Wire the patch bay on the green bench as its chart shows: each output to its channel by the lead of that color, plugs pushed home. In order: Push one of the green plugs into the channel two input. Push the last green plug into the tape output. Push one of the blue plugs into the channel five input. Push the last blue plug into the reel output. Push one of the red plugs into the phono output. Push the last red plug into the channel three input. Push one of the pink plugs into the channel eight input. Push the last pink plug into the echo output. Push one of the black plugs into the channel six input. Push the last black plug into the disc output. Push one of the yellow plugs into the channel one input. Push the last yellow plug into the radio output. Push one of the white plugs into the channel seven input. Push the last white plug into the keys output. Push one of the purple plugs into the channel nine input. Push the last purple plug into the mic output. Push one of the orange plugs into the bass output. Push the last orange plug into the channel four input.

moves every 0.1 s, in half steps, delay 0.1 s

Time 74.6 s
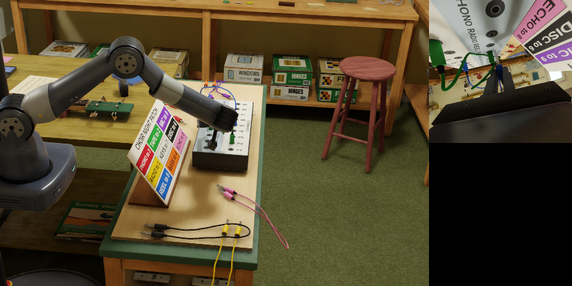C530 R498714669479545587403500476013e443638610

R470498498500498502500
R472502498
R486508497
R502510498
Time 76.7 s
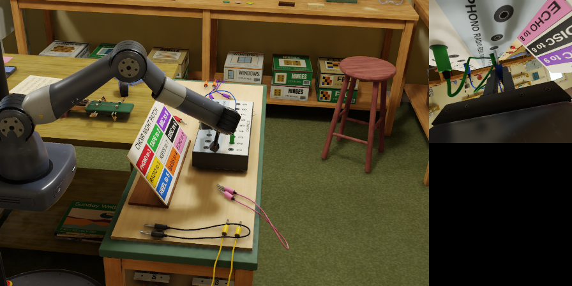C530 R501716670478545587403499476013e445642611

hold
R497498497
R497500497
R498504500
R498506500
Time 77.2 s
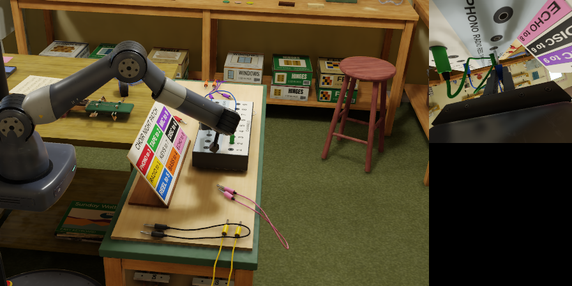C530 R501716670478544587403499476013e445642611

R498506500
R498506498
R498508498
hold
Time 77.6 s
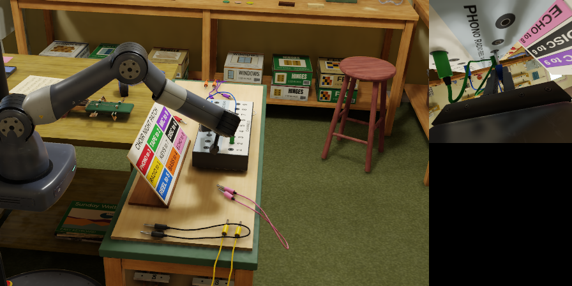C530 R501718670478544587403499476013e446643611

hold
hold
hold
hold
R498502500
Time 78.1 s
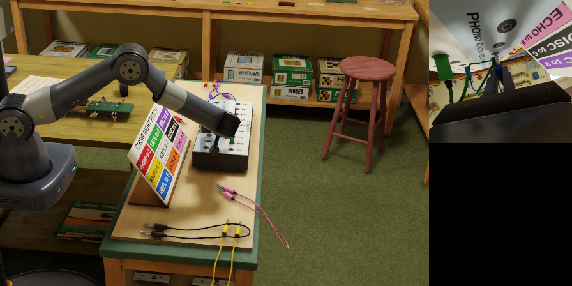C530 R501719670478544587403499476013e446643611

R498508500
R497514497
R497518497
R498516498
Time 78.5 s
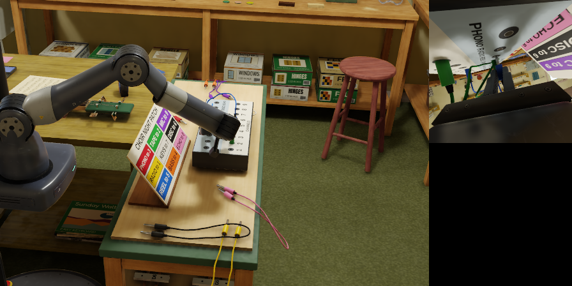C530 R501722670478544587403499476013e447645611

R498510498
hold
hold
R498510500
R498514500
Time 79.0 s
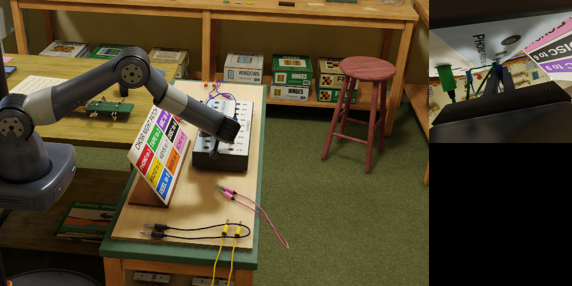C530 R501722670478543587403499476013e447646611

R496514499
R496516499
hold
hold
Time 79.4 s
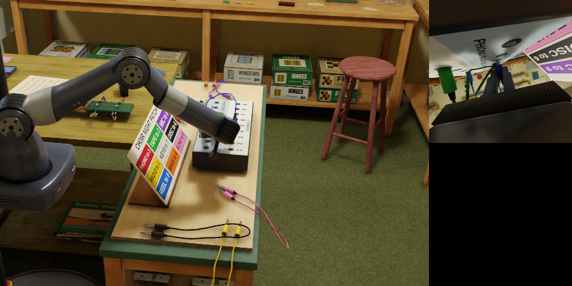C530 R501723670478543588403499476013e447647611

hold
R498504500496500501511
R498500500
R498496500
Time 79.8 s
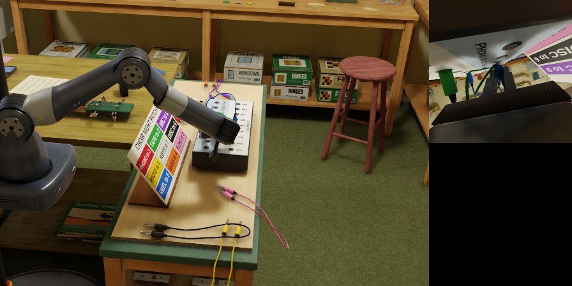C530 R501724670478544587403498476024e447647611

hold
hold
hold
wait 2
R497498497498504500497
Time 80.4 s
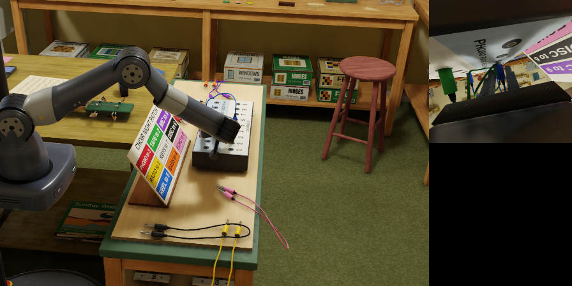C530 R501724670478545587403498476024e447646611

R497500497494510501500
R498500498487520501500
R498500498482526500500
R497500497480526500500
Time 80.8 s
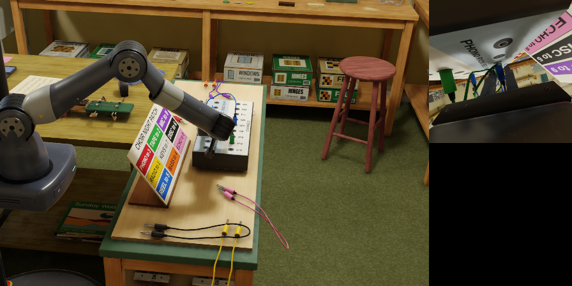C530 R501724670489552585401496489021e443639612

R497500497479528502500
R497500495481528502500
R497500495482528500500
R499500496482528500500
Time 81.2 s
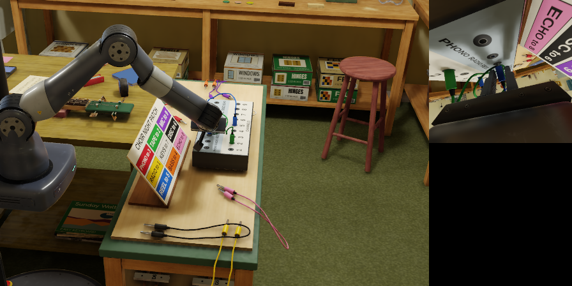C530 R501725669505564577401495511021e437629614

R498500498480528500500
R497500497479528502500
R497500497481528502500
R499500496484526501500
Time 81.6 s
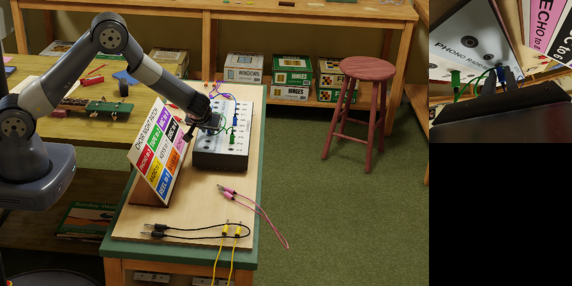C530 R501725669519574564405497532021e430622617

R499500496484524501500
R498500498487516501500
R496500499494508501500
R498498498496504499500
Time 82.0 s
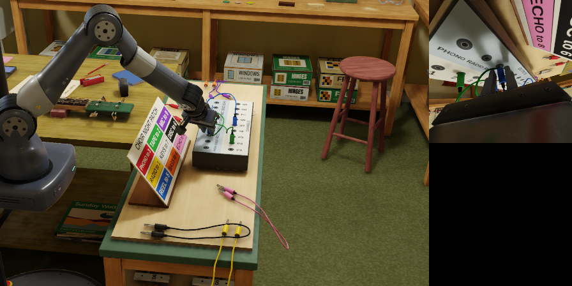C530 R501726669526580554410499544021e427620620

hold
hold
hold
R496504499
R496510499
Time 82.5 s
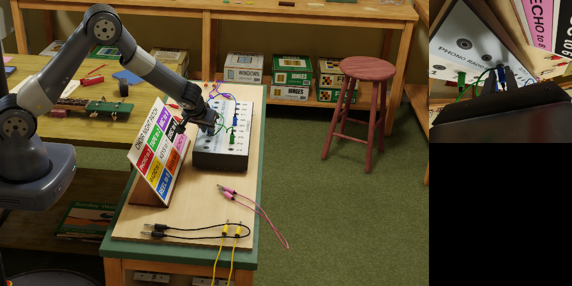C530 R501726669527580553411500545021e427619620

R496510499
R498508498
R498506498
hold
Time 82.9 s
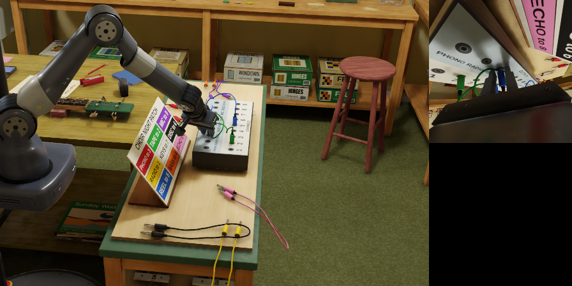C530 R501728669527580553411500545021e428620620

hold
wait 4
R500504502
R501504506
R504504511
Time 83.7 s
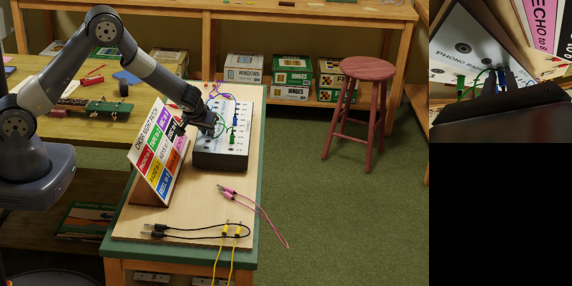C530 R501728669527580553411501545021e428620621

R505504513
R505504513
R505504513
R505502515
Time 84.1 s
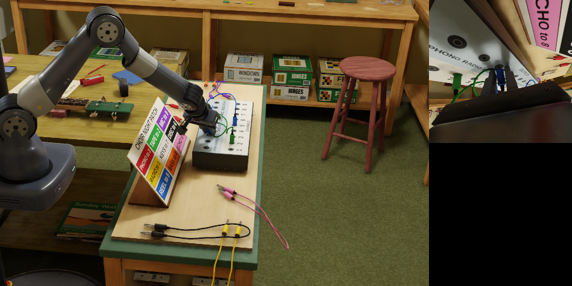C530 R502728672527580553411501545021e428622622

R505504515
R504504511
R503502507
hold
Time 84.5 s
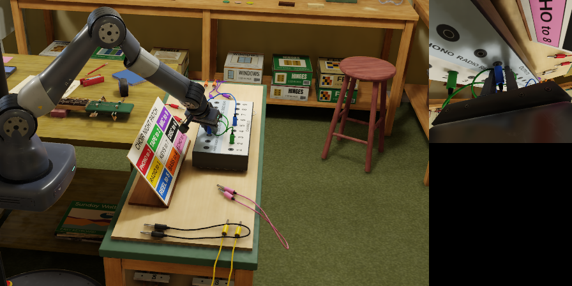C530 R503728674527580553411501545021e429622623

R500504502
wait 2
R496498499
R495492495
R489486483
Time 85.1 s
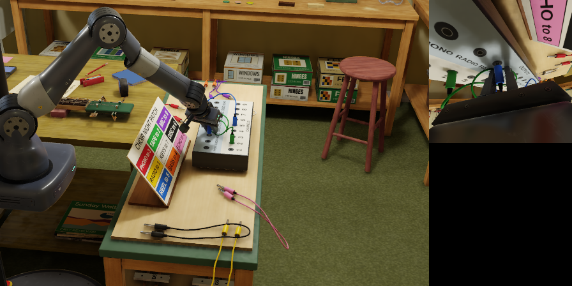C530 R503727674527580553411500545021e428622623

R485482472
R488486479
hold
hold
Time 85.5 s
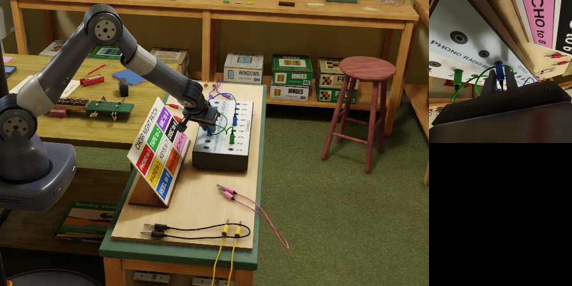C530 R501725671527580553411500545021e427619621

R498498498500500500479
R498498498
hold
hold
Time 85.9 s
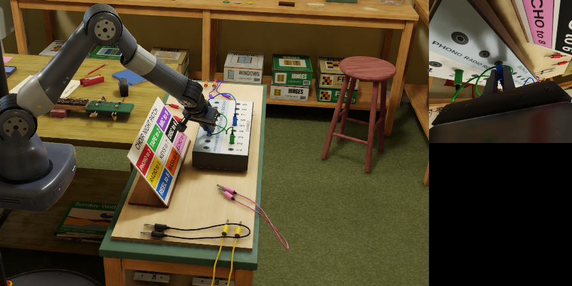C530 R501725670527580553411500545013e427619621

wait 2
R498502500
R498506498
R498512498
R498518498
R498522500
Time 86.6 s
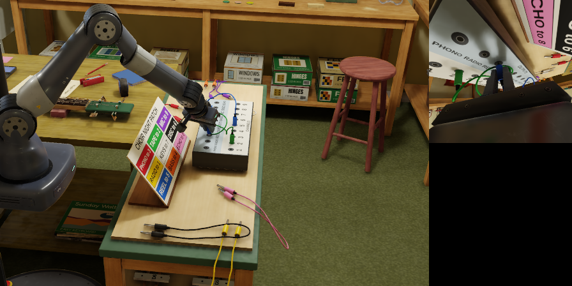C530 R501725670527580554411500545013e427620621

R498526500
R498526500
R498526500
R498528500
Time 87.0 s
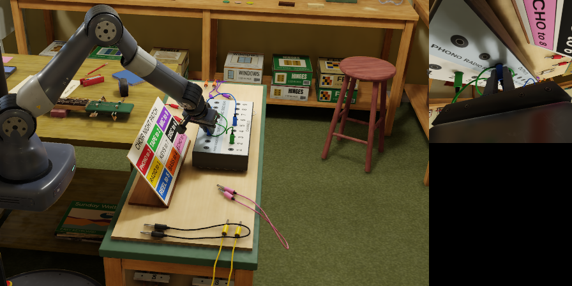C530 R501726670527580554411500545013e428620621

R498530500
hold
hold
hold
R498534500
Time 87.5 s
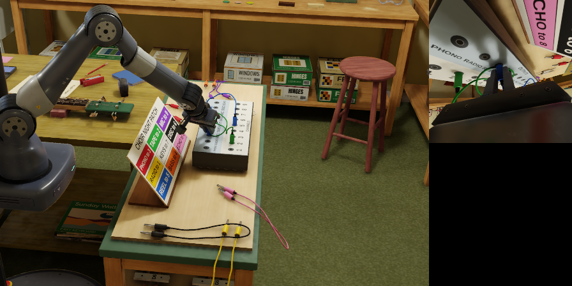C530 R501726670528580554411500545013e428621621

R498536500
R498540500
R498542500
hold
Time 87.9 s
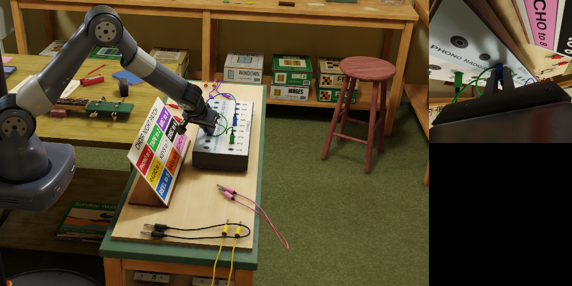C530 R501726670528579554411501545013e428621621

R498544500
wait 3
R498532500
R498522500
R498510500
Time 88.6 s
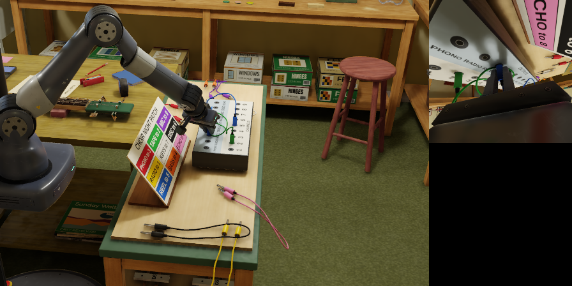C530 R501726670528579554411501545013e428621621

R498502498
R498500498
hold
hold
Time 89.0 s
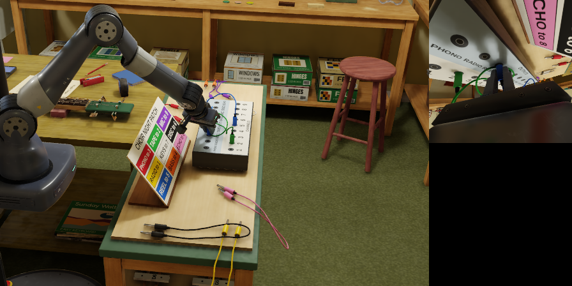C530 R501726671527580554411500545013e427620621

R498500498500500500511
hold
hold
hold
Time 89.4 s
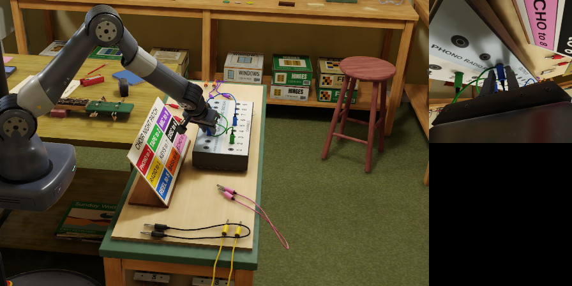C530 R502726670527580554411500545024e427620621

hold
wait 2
R497500497497504503497
R497500497495506505500
R497498497492510507500
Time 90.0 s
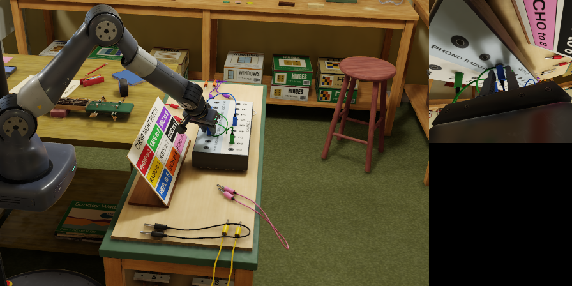C530 R501727670526581552411499546021e427620621

R497498497490512510500
R495498497487514512500
R495498495487514512500
R495498495487514512500
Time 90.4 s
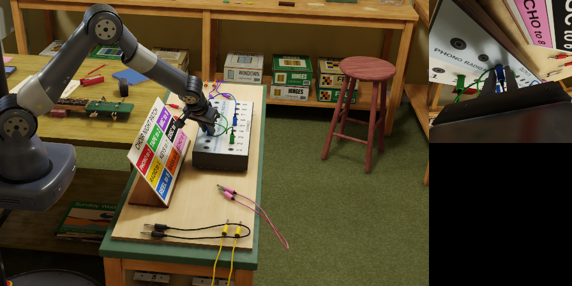C530 R501727670524587542416497554021e426620624

R495498495485516511500
R495500497485516513500
R495500497485518515500
R493500494482520517500
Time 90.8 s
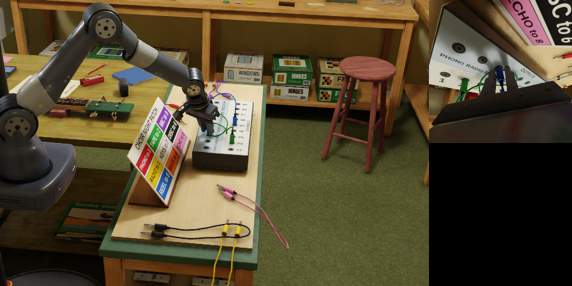C530 R500727669520593530423496564021e426621627

R493500494482522517500
R493500494482522519500
R493500494480522518500
R493498494480522518500
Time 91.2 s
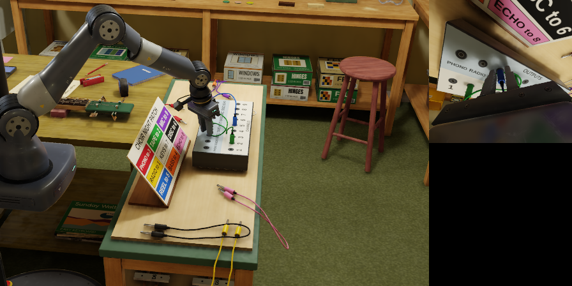C530 R499727668510599514435496576021e428624631

R493498492482522517500
R495500495487516512500
R495500497492508507500
hold
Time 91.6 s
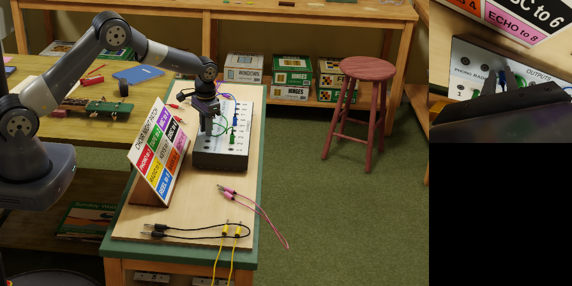C530 R498727668501600501446500584021e430629634

hold
R498498500500500500500
hold
hold
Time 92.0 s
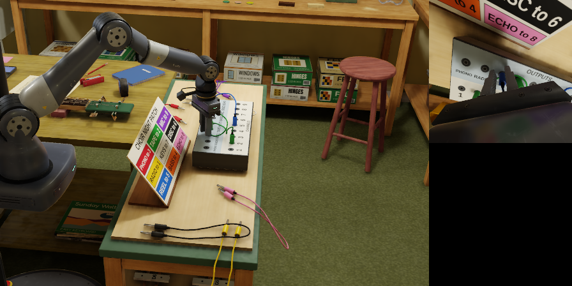C530 R498727668500600500447500585021e430629634

R498504498
R498510498
R498512498
R496508499
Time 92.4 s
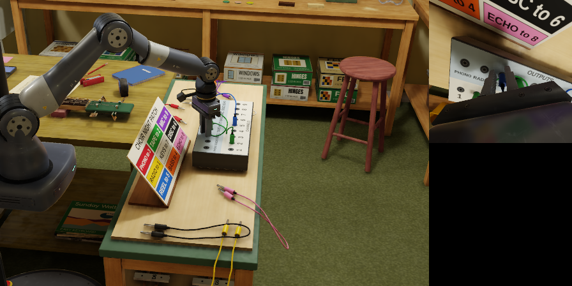C530 R498729668500600500447500585021e431630634

R496504499
hold
R498500498
hold
hold
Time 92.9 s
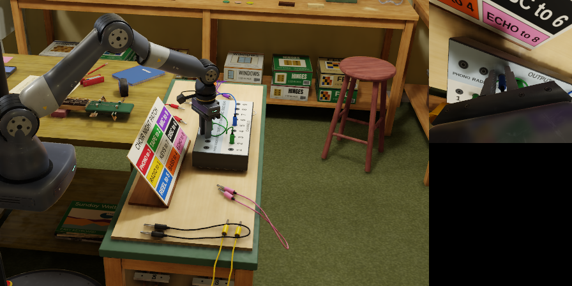C530 R498730668500600500447500585021e431630634

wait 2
R498500500
R502500500
R505500503
R511500506
R514500509
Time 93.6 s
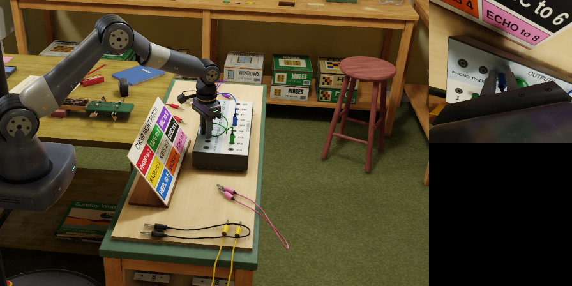C530 R498730668500600500447500585021e431631635

R514500509
R514500509
R518500510
R518500510
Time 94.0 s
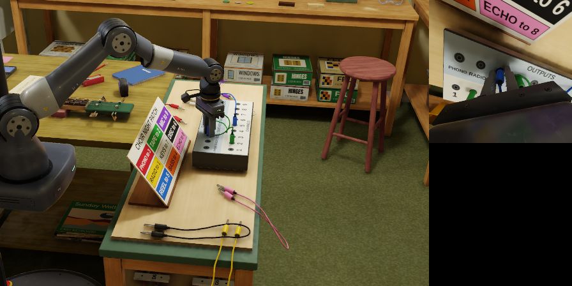C530 R502730670499600500447500585021e434635636

R511500506
R507500504
hold
hold
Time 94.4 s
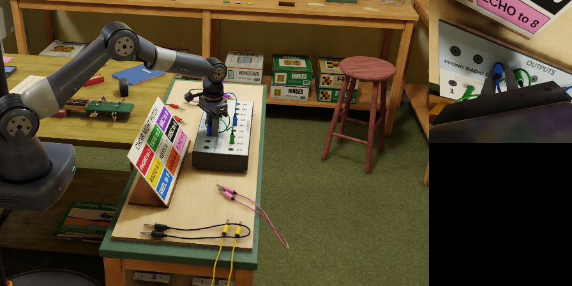C530 R504730671500600500447500585021e435637637

hold
R498496498
R497490497
R488484491
R480482488
R484486488
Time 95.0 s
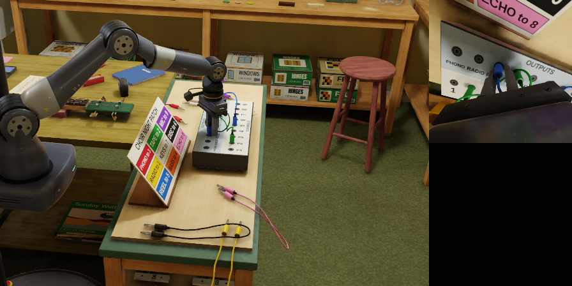C530 R502728670500600500447500585021e433633636

hold
hold
R498498500500500500490
R498498500500500500490
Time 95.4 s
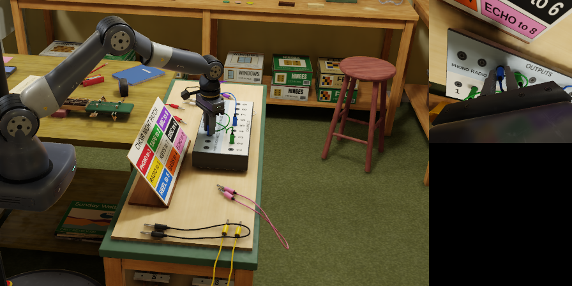C530 R501727670500600500447500585021e432632635

R498498500500500500490
R498498500500500500493
R498498500500500500493
R498498500500500500493
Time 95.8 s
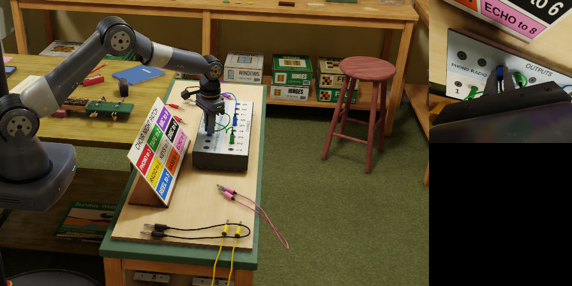C530 R501727670500600500447500585013e432632635

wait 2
R498508498
R498516498
R498524498
R498526498
R498526498
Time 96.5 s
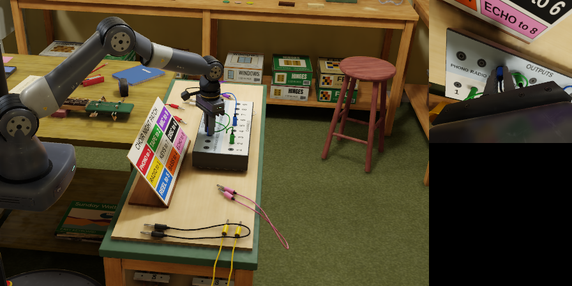C530 R501728670500600500447500585013e433633635

R498528498
hold
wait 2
R498520498
R498512498
